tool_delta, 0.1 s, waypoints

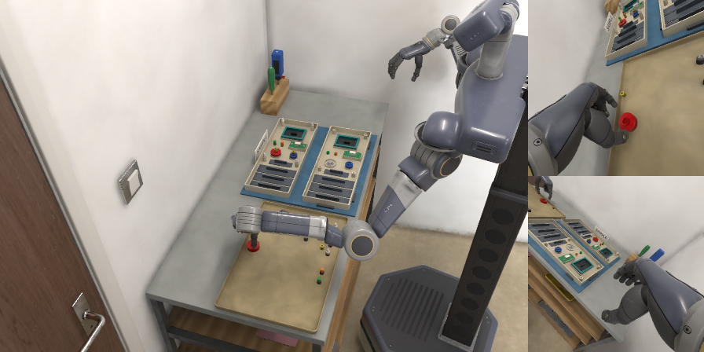R 474 997 1656, -21 97 -14, -98 -21 0, 66, tips 14 6 125, 21 87 126, 4 87 125, -12 88 122, -28 89 109. L -96 1174 1044, 0 100 3, 19 3 -98, 32, tips 14 -14 124, 15 -79 126, 6 -43 74, -10 -40 66, -21 -39 60. Base. Camera 1228, -3 66 75, 100 5 0

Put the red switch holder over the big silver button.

R499499500500500500501t500500500i500500500m500500500r500501500l501501500 L499501505500499500501t500500500i500500500m501499500r500499500l499499499 B500499500
